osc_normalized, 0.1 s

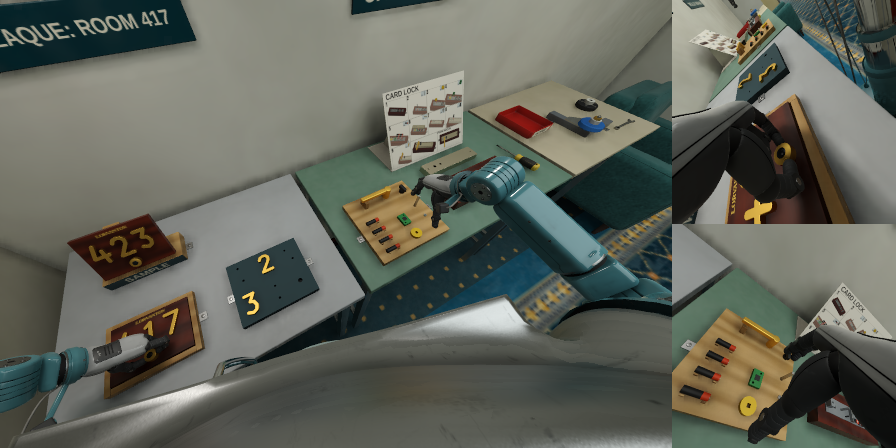R 412 -355 189, 0 0 -100, 100 0 0, 96, tips 15 -12 123, 21 106 124, 4 106 125. L 255 416 21, 0 0 -100, -43 90 0, 13, tips 18 -27 107, 17 -65 108, 7 -45 63. Base. Camera 93 -18 675, 55 -14 -82, -25 -97 0

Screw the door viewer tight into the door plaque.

[0.000, 0.000, 0.000, 0.000, 0.000, 0.000, -1.00, 0.000, 0.000, 0.000, 0.000, 0.000, 0.000, 0.000, 0.000, 0.000, 0.000, 0.000, 0.000, 0.000, -0.001, -0.330, 1.00, 0.000, 0.000, 0.000, 0.000, 0.000, 0.000, 0.000, 0.000, 0.000, 0.000, 0.000, 0.000]
